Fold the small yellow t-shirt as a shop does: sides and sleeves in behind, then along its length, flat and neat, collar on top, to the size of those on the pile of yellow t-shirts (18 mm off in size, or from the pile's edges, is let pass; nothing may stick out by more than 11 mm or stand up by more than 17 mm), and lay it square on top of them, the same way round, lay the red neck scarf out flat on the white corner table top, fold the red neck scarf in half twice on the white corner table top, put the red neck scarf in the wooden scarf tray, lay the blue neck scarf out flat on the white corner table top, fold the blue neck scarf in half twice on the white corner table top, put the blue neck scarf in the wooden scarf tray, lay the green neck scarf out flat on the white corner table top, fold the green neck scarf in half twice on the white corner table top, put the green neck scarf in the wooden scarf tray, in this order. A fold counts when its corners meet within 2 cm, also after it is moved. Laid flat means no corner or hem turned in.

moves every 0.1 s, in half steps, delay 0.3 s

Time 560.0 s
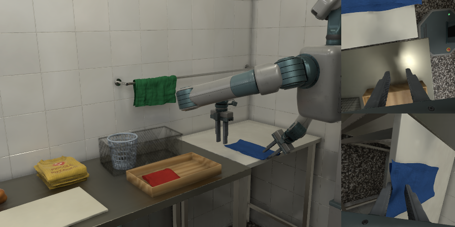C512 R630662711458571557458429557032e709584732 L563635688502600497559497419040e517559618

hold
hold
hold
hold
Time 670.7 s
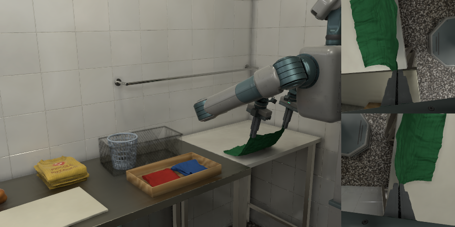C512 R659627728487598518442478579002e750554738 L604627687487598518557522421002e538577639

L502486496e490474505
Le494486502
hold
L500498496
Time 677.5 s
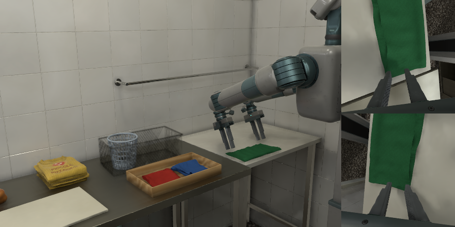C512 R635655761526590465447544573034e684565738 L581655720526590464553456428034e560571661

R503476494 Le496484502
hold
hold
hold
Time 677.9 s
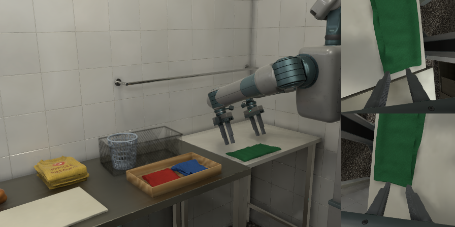C512 R635648762526590465447544573040e686562740 L580648721525590465553456427040e556567661

hold
R499494492502504500503 L499496492502500500500
R499492488504510502506 L497494488
R499488484508516501500 L493490485504500502500
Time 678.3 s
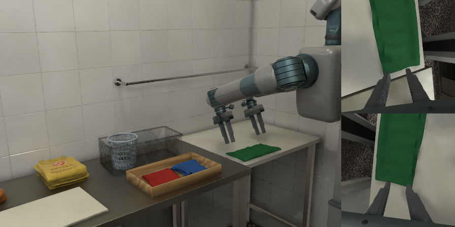C512 R635647762526590464447544572040e686561740 L580647720526590464553456428040e556566661

R498486480510524503506 L488488481506500503500
R496482476512530505500 L486486477508500505500
R496482472514538505506 L484484471509500507500
R493480468515542507500 L483482469511500507500
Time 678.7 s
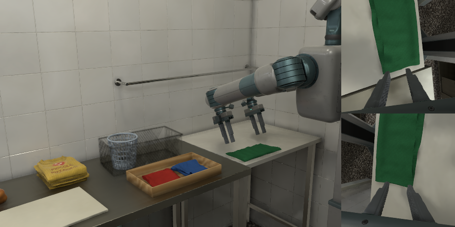C512 R635646761524590465449543575046e689561741 L580647720525590465553457427040e554566659

R491482469515544507506 L483482467511500507500
R489486469515544507500e551494506 L481484467511500507500
R487488469515544507506 L481484467511500507500
R487492469516544505500 L481486467511500507500
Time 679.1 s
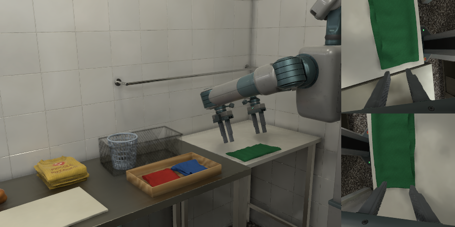C512 R634644757515594469464535587058e699560743 L578644716522593470555463425040e546566654

R487494467516544505505 L483486467511500507500
R487496467514544503500 L483486465509500507500
R485498467512544501506 L483486465508500505500
R485500467510544497500 L483486465508500505500
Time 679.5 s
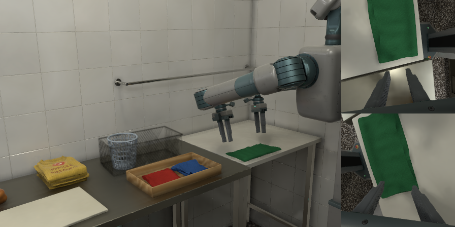C512 R632642753505597475486525596070e709559744 L574642711518595476556470423040e538565646

R483504467510544497505 L483486465508500505500
R483506465510546495500 L483488465509500507500
R481510463510546495505 L483488465509500507500
R481512461510546495500 L485488465508500505500
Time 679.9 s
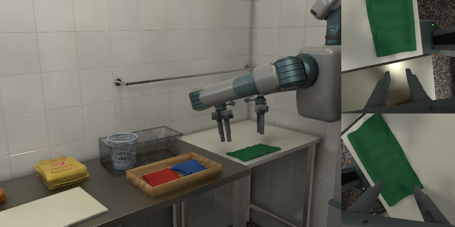C512 R630642748499598482507518598081e713560743 L572640707514597480557476422040e531564640

R479516464512544495505e478514496 L485488463508500505500
R479518464512544497500e474514496 L487488463508500505500
R477520464512546497506 L487490465508500505500
R477522462510546497500 L487490465509500507500
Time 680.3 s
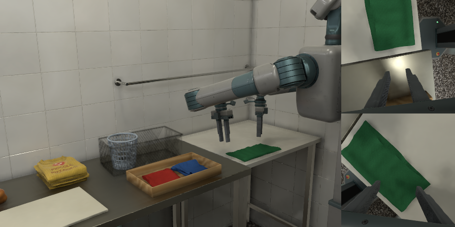C512 R627644743498599488535512593091e712562743 L569638701510598486558482420040e526564633

R475526462510546495504 L487490465509500507500
R475530464510544495500 L487490465508500505500
R475534466508540497503 L489492467506500505500
R477538470506534498500 L490492471506500503500
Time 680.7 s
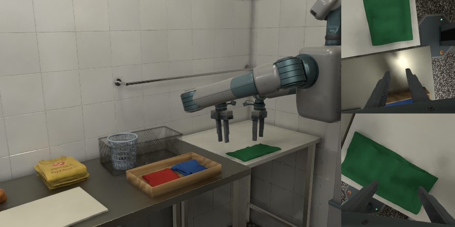C512 R624647738498600494554506584102e709565742 L567637696508599490558488420040e522563627

R482542475502526500500 L492494475504500504500
R486540481502518500500 L494494480504500504500
R491536487500512500500 L499496486
R495534490500508500500 L499496490
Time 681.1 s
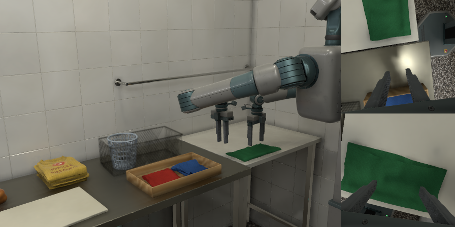C512 R620652732500600499573501568109e703570740 L565636691504600495559493419040e518562621

R498536494
R500532498
R502526498
R502520498
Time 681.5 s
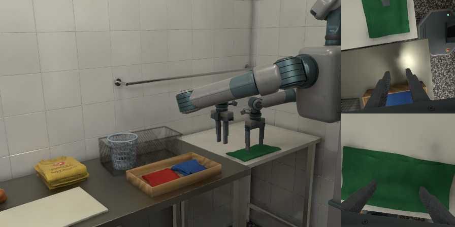C512 R617659729500600500580500560109e700574737 L564635688502600497559496419040e517562618

R502514498
hold
hold
hold
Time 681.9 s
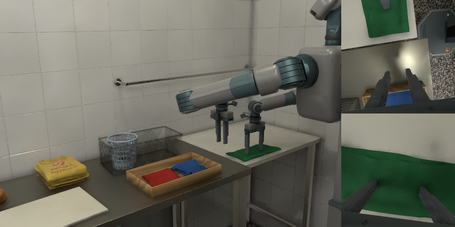C512 R617664729500600500581500559109e699577736 L563635688502600497559496419040e517562618

hold
hold
R502500500 L502498500
R504500500 L502498502
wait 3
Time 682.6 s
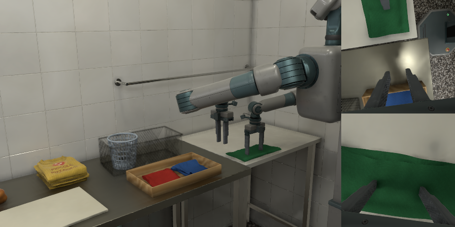C512 R617665729500600500581500559109e699578736 L563635688502600497559496419040e517562618

R500500500500496500500
R500500502500490500500
R499500506500484500500
R497500508500478500500e488488503
R495500510500470500500e484486505
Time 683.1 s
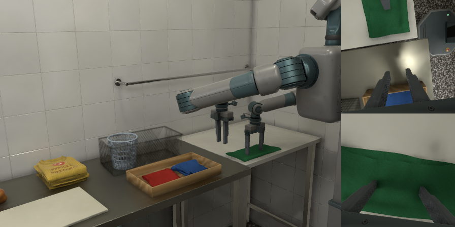C512 R617665729500600500580500559109e700578736 L563635688502600497559496419040e517562618

R493500513500464500500
R491500515500460500500
R491500515500460500500
R491500517500458500500
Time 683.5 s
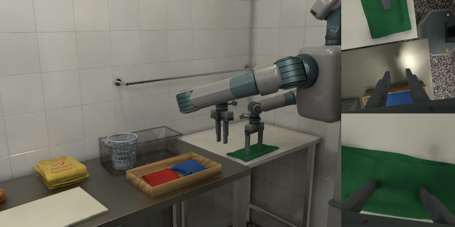C512 R616665730500600500575500566109e698576736 L564635688502600497559496419040e517562618

R491500517500458500500
R493500517500458500500
R493500515500460502500
R493500515500460502500
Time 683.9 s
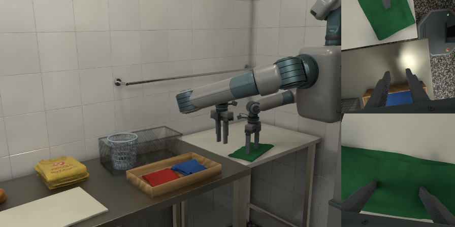C512 R615665733500600500557500582109e696574737 L564635688502600497559496419040e517562618

R493500515500460502500
R493500513500458500500
R495500512500458500500e482488502
R497500510500458500500e484484503
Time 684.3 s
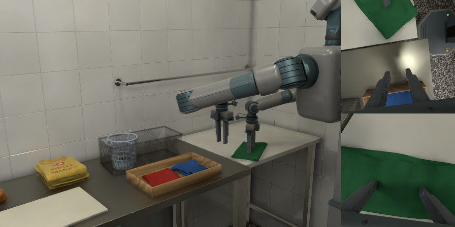C512 R613665736500600500537500593109e695573738 L563635688502600497559496419040e517562618

R499500508500458500500e488486503
R499500506500458500500
R499500506500460500500
R501500506500462500500
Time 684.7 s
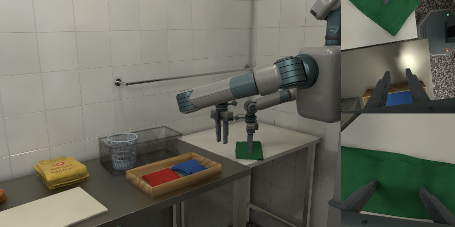C512 R612665738500600500515500599109e693571738 L563635688502600497559496419040e517562618

R500500504500464500500
R502500502500468500500
R502500500500472500500
R502500500500478500500
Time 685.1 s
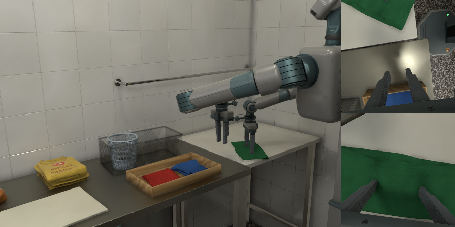C512 R612665739500600500493500600109e692569739 L564635688502600497559496419040e517562618

R502500500500484500500
R502500500500490500500
hold
hold
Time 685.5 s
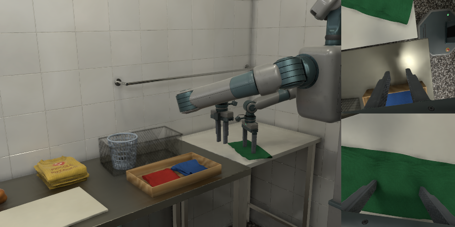C512 R612665740500600500476500597109e692568739 L564635688502600497559496419040e517562618

R502500498
hold
hold
R502500498500496500500
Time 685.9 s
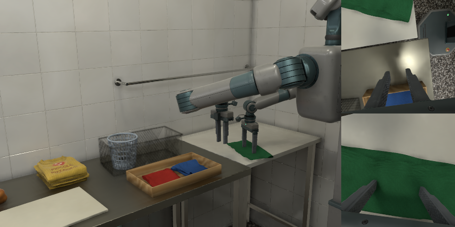C512 R612665740500600500472500596109e692568739 L563635688502600497559496419040e517562618

R504500498500492500500
R504500496500486502500
R505500494500482500500
R507500493500474500500
R509500491500470500500
R511500491500468500500
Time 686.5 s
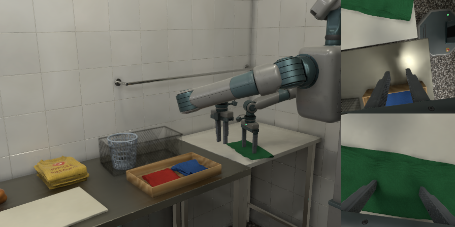C512 R612665740500600500468500595109e692568739 L563635688502600497559496419040e517562618

R511500489500470500500
R511500489500474500500
R509500489500476500500
R507500491500482500500
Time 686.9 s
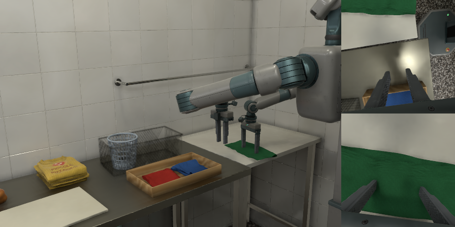C512 R613665739500600500453500588109e693567739 L563635688502600497559496419040e517562618

R505500494500486500500
R506500496
hold
R504500498500498500500
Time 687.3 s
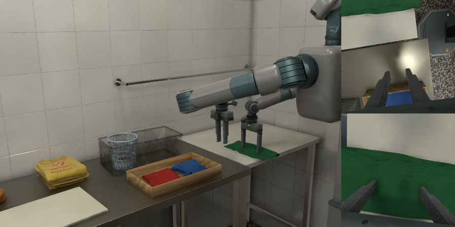C512 R614665737500600500442500582109e694567740 L563635688502600497559496419040e517562618

hold
hold
hold
R502494498
R502488498
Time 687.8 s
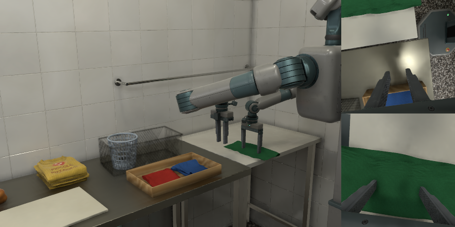C512 R614665737500600500440500580109e694567740 L563635688502600497559496419040e517562618

R502474498e499482506
R504462496500500500497
R505458494502500502500
R507460489504500502497
R511458483504502504500
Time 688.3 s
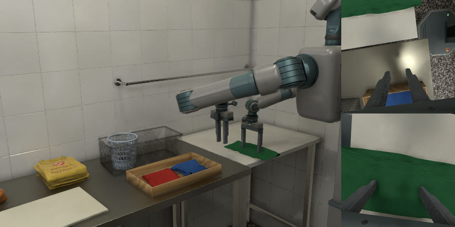C512 R614664737500600500440500580109e694566740 L563635688502600497559496419040e517562618

R514454475508502505491
R523454464515502511500
R532460449523500516491
R541470436528500522500
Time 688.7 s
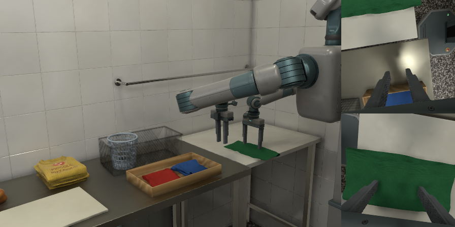C512 R615657735499600502440498580094e696562742 L564635688502600497559496419040e517562618

R544476430532500525492
R546482428532500525500
R546486426534500525492
R544494426534500525500
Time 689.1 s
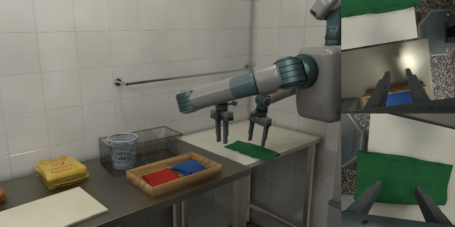C512 R619651729492599513441485579085e704560743 L563635688502600497559496419040e517562618

R542502426534500527495e520566474
R539510433534500527500
R535518439532500525500
R528526449528500522500
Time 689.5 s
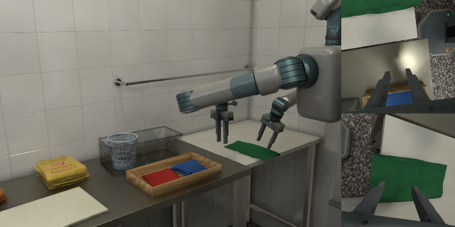C512 R628649716476591533446459573064e711567741 L564635688502600497559496419040e517562618

R523530462521500516500
R516528475515500513500
R511524483511500507497
R507516489506500505497
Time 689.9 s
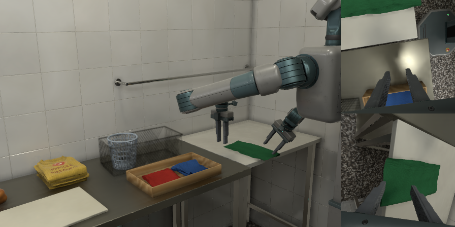C512 R633652708466581547452442566064e713580736 L564635688502600497559496419040e517562618

R504508496
hold
hold
hold
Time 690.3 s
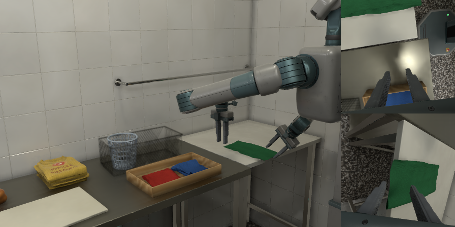C512 R635656704461576553455434561061e714587731 L564635688502600497559496419040e517562618

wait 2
R500512500502500500505
R500526500504500502509
R498542502504500504500
R495546506504500504500e497516488
R489544515506500505500e495512490
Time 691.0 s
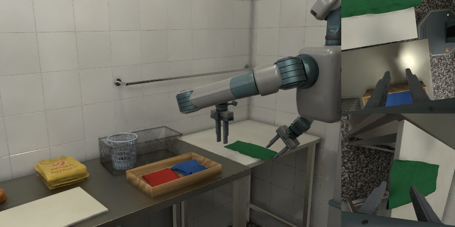C512 R635657705461575553456434561062e715587731 L564635688502600497559496419040e517562618

R484538521508500505500
R478528530
R475516534504500504503
R479506532
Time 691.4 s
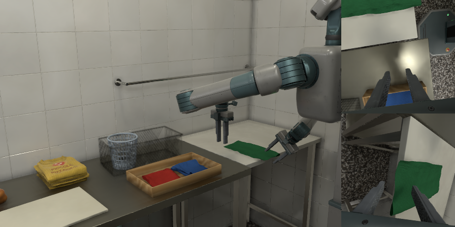C512 R634663705460573555457432559070e715590729 L564635688502600497559496419040e517562618

R484500523
R491496515
R497492506500500500491
R500484498
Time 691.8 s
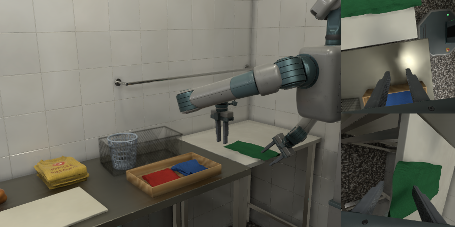C512 R630668711458570557458429557073e713591729 L563635688502600497559496419040e517562618

R503476494500500500489
R505470492e497486510
R507470491500500500489
R507474489
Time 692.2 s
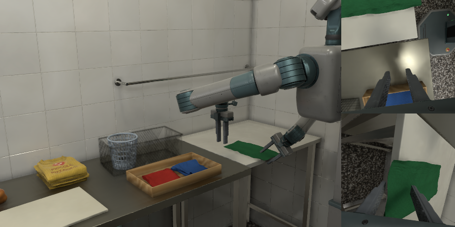C512 R629667713458570557458429557064e713589729 L564635688502600497559496419040e517562618

R509478489500500500488
R509488487
R509496489
R507502491
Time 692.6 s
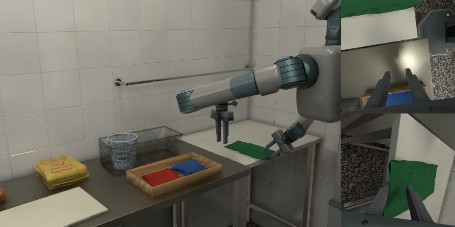C512 R629663712458571557458429557042e713588730 L564635688502600497559496419040e517562618

hold
hold
hold
R502502496500500500492
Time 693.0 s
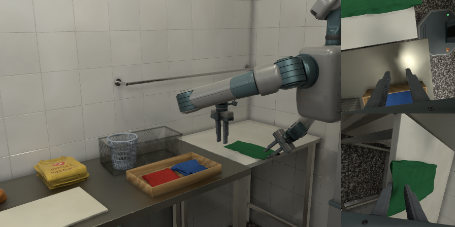C512 R630661710458571557458429557030e714588730 L564635688502600497559496419040e517562618

R503504494500500500484
R505506492
R507506491500500500486
R507508491
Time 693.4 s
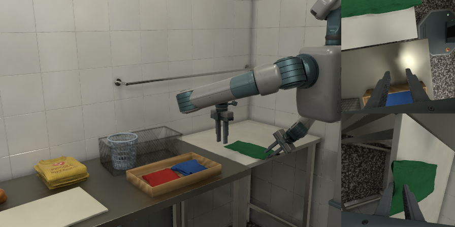C512 R631662710458571557458429557014e714588730 L564635688502600497559496419040e517562618

R507508491
R505508492
hold
hold
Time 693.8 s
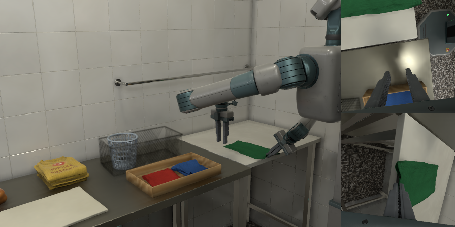C512 R631663709458570557458429557002e714589729 L564635688502600497559496419040e517562618

hold
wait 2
R504496498496500496500
R504486496494500495500
R504474498491500493500
